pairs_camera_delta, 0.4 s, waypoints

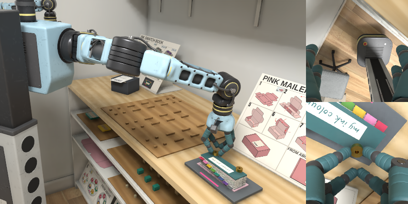R 211 150 938, -1 90 43, -89 -20 41, 14, tips 18 -15 130, 19 15 131, -19 6 128, -19 -6 128. L -511 -269 1469, -4 93 36, 92 17 -35, 112, tips 19 66 131, 19 -66 131, -19 -66 131, -19 66 131. Base. Camera 538, 4 -93 -36

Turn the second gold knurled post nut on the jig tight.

R: position x=+10 y=+6 z=-15 rotation rx=-2.7 ry=+60.6 rz=+23.5 grip=-14 thumb thumb_x=+0 thumb_y=+6 thumb_z=-2 index index_x=+0 index_y=-12 index_z=-4 middle middle_x=+0 middle_y=-5 middle_z=-2 ring ring_x=+0 ring_y=+5 ring_z=-2 | L: position x=+0 y=+0 z=+0 | base forward=+0 left=+0 turn_left=+0.0
